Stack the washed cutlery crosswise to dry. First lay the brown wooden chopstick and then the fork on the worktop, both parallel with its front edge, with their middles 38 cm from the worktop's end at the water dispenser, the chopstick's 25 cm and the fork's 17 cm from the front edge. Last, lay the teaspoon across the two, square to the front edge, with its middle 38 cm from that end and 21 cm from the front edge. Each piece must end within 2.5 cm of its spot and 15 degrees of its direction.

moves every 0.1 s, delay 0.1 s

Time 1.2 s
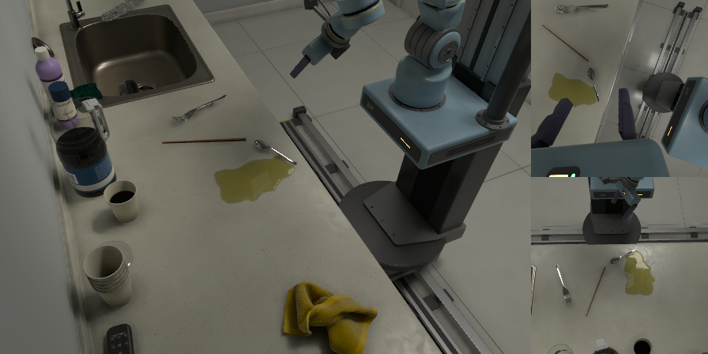C547 R526649492460584537563495578072e595559517

hold
R495504500
R487510499500499501500
R476519498501495502500
R467526498502489505489
R461531497503485507500
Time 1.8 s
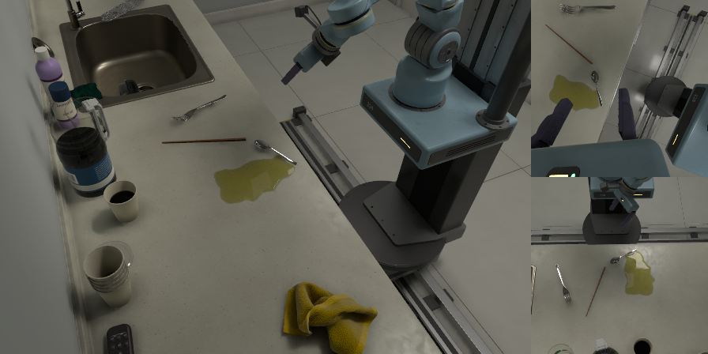C547 R514658492452581535554496584061e586561513

R459532496503484508484
R458532496503484508500
R458532496502484508484
R460531496501484508500e468520480
R465528496501485508500e470520483
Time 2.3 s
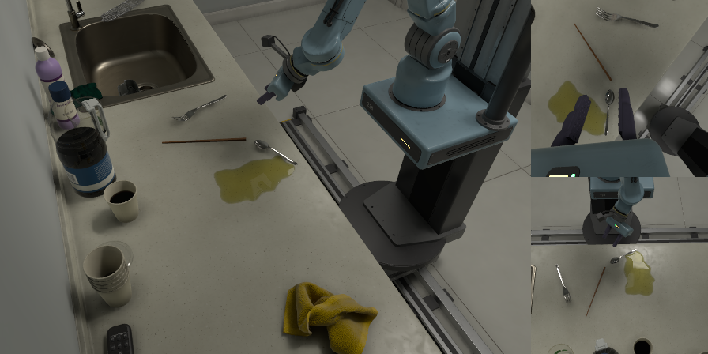C547 R492674490433571522529497596039e567570503

R468526496500486507489e467520493
R466526496499486507500e459523507
R465526496499486508487e455526520
R464526496499486508500e454530523
R463527496499486508500
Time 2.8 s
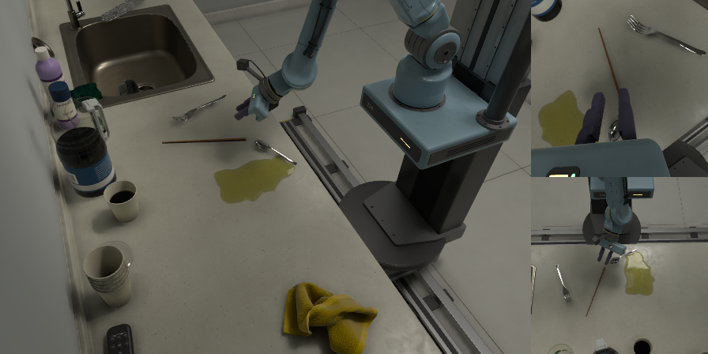C547 R475687488422562506506499600019e546584507

R468523496499489507500
R476518497499494504500
R486510498
hold
hold
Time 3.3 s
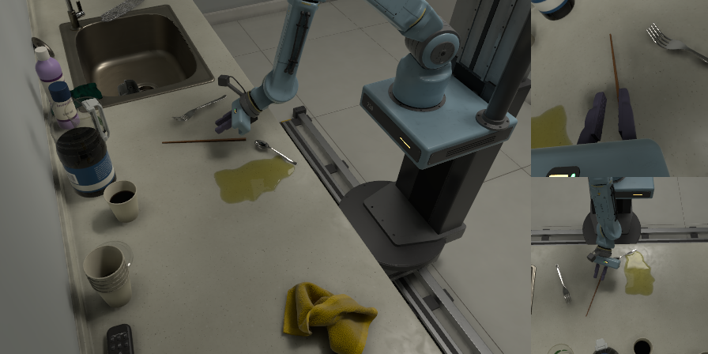C547 R464696487418557497496500600019e535594510

hold
R493503499
R485508498
R480515497
R481519497
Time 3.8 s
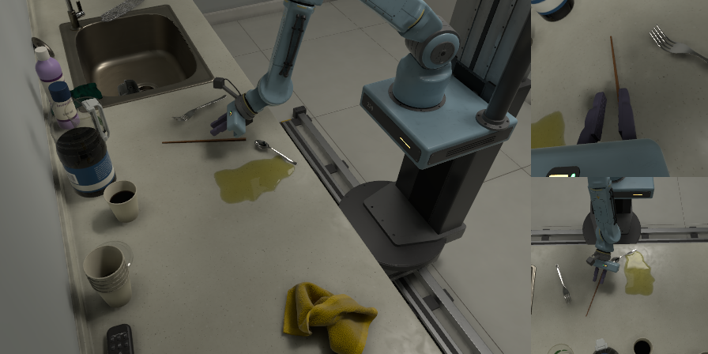C547 R459699487418557497496500600019e532598510

R489517498e487517504
R496513500e489513509
R500507500e493507509
R500505500
hold
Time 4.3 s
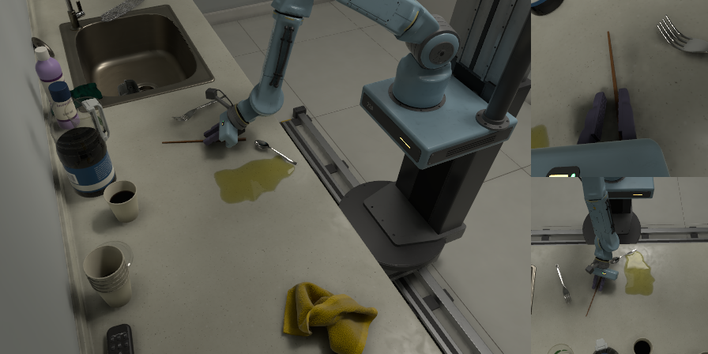C547 R456705486418557497496499600019e527604512

hold
R500500500499500500487
hold
hold
hold
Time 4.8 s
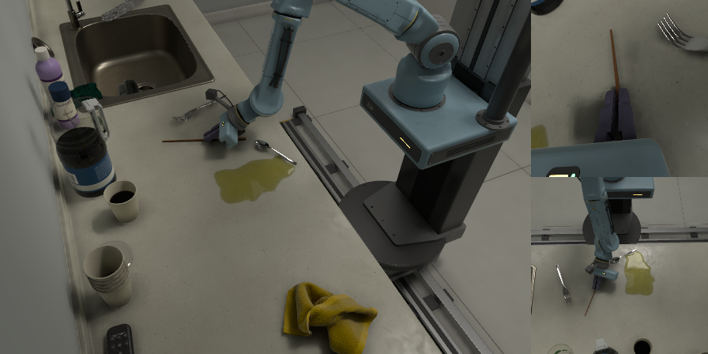C547 R456705486418557496496500600005e527604513

R500499500
R500494500500500500497
R500489500
R500482500
R500478500
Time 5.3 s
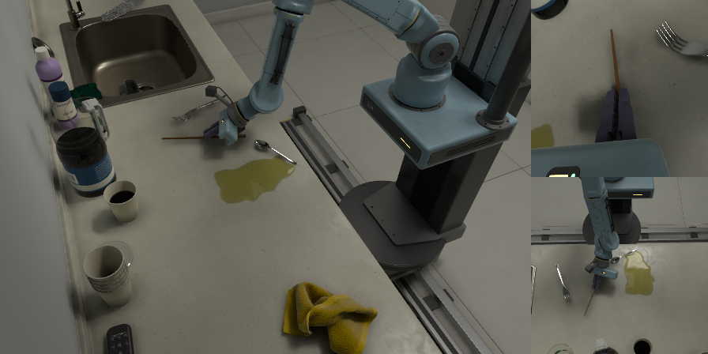C547 R456699486418557496496500600004e529601513

R500479500
R500485500
R500492500
hold
hold
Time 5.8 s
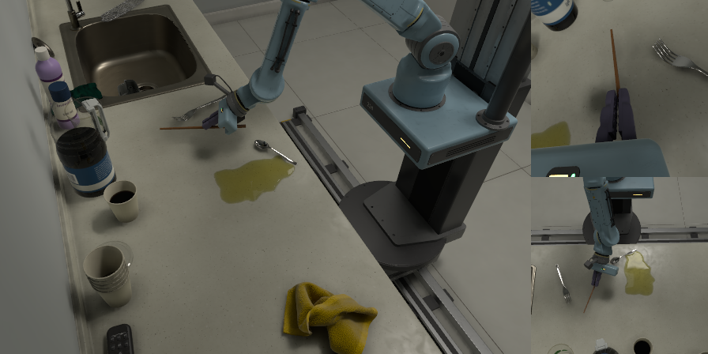C547 R456694486418557496496500600004e533596513

hold
R502500490500498500500
R505500479500495500500
R508499470500490500500
R509499469500485500500e494505513
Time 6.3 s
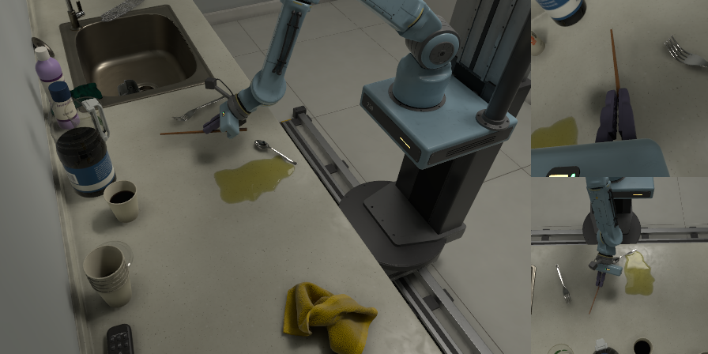C547 R459694476419557487485500599004e533596511

R508500472500484500500e484513538
R505499478500486500500e480520550
R504497480499486501500e480525551
R505496477499484501500e482529547
R506496475499482501500e484531540
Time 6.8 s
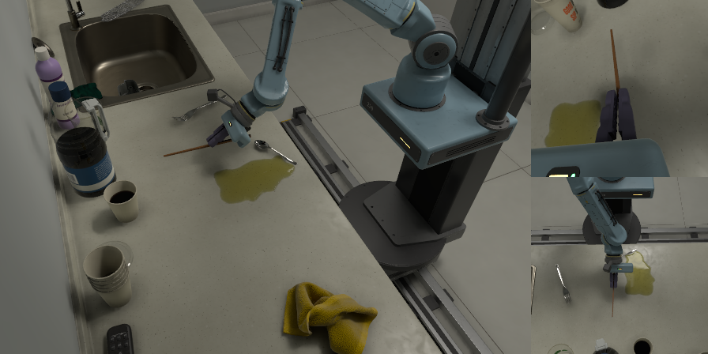C547 R462694465425558468461500592004e524607533

R507497473499481501500e488526527
R508497472499481501500e491520516
R509498473500482500500e493517509
R509499473500481500500e493517507
R509499472499481500500e493517504
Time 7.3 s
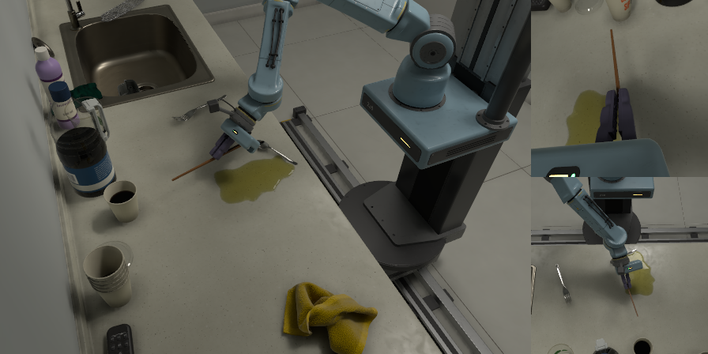C547 R466693450440558444432500573004e519617542

R508499473499481500500e494514499
R509499473500481500500e495511495
R510499473500481500500
R510500473499482500500
R509500474499482500500
